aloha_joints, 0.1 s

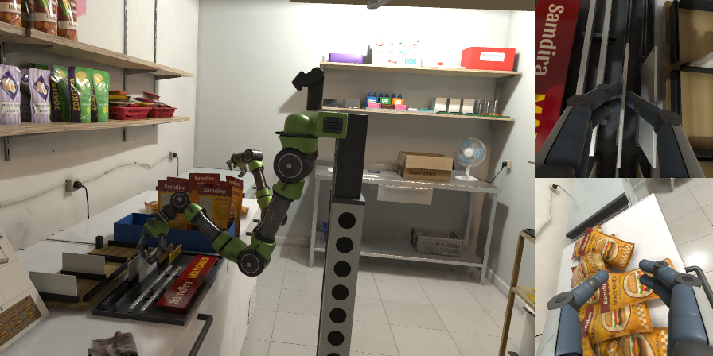R joints 49 20 127 12 -70 131, 451 -681 1104, 25 -74 -63, -90 6 -42, 42, tips 0 -30 146, 12 29 147, -12 29 147. L joints -10 13 113 -33 -86 167, 565 274 921, 0 57 -82, 100 0 0, 0, tips 0 7 144, 12 -8 146, -12 -8 146. Torso joints 548. Base. Camera 14 1624 1477, 11 -98 -17, -99 -12 6
[-0.177, 0.224, 1.980, -0.576, -1.495, 2.917, 0.00, 0.000, 0.007, 0.144, 0.012, -0.008, 0.146, -0.012, -0.008, 0.146, 0.864, 0.348, 2.213, 0.212, -1.213, 2.295, 0.33, 0.000, -0.030, 0.146, 0.012, 0.029, 0.147, -0.012, 0.029, 0.147, 0.548, 0.000, 0.000, 0.000]

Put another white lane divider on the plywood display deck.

[-0.177, 0.253, 2.010, -0.574, -1.542, 2.885, 0.00, 0.000, -0.012, 0.133, 0.012, 0.008, 0.139, -0.012, 0.008, 0.139, 0.864, 0.348, 2.213, 0.212, -1.213, 2.295, 0.34, 0.000, -0.030, 0.146, 0.012, 0.029, 0.147, -0.012, 0.029, 0.146, 0.548, 0.000, 0.000, 0.000]
